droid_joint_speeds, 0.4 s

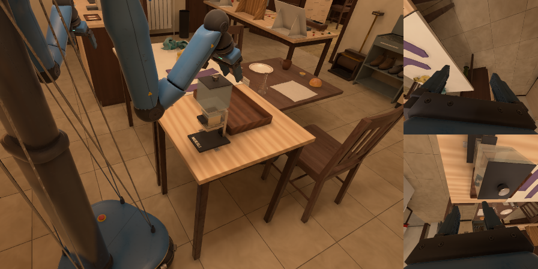R joints 35 0 142 7 -112 -8, 402 -407 1173, 47 -19 -86, 37 93 0, 52. L joints 24 2 129 0 -105 0, 451 382 1112, 38 17 -91, -41 91 0, 94. Torso joints 836. Base. Camera -412 -634 1555, 72 29 -63, 42 -90 6

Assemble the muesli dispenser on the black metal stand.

[0.29, 0.07, -0.06, 0.16, -0.03, -0.19, 0.45, 0.00, 0.00, 0.00, 0.00, 0.00, 0.00, 0.00, 0.000, 0.000, 0.000, 0.000]
